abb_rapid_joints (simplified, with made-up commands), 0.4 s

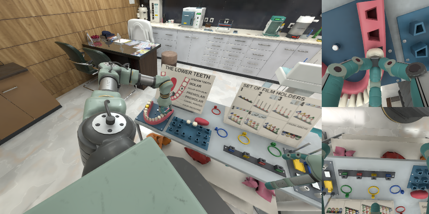R joints 92 33 -81 114 -126 121 130, 436 -119 255, 0 0 -100, 0 100 0, 142, tips 0 -82 147, 71 41 147, -71 41 147. L joints 69 78 -90 105 -125 85 -46, 387 469 65, 0 0 -100, 63 -77 0, 6, tips 0 14 146, 11 -8 146, -5 -3 146. Torso joints 452. Base. Head 54 46. Camera 73 68 646, 40 56 -72, 81 -58 0
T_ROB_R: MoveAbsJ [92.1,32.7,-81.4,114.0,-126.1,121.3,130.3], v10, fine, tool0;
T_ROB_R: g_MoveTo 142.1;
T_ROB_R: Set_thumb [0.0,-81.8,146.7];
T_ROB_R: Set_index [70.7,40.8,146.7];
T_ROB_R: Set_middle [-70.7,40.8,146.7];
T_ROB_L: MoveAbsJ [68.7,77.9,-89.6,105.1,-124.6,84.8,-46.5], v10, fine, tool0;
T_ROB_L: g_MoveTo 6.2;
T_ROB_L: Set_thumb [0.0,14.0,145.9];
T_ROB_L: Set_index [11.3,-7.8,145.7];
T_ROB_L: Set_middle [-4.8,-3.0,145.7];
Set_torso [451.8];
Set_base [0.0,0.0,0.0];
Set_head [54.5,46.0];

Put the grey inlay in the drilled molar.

T_ROB_L: MoveAbsJ [68.7,77.9,-89.6,105.0,-124.6,84.8,-46.5], v10, fine, tool0;
T_ROB_L: g_MoveTo 10.8;
T_ROB_L: Set_thumb [0.0,17.5,146.3];
T_ROB_L: Set_index [13.7,-9.2,146.2];
T_ROB_L: Set_middle [-7.1,-4.1,145.9];
Set_base [0.1,-0.1,0.0];
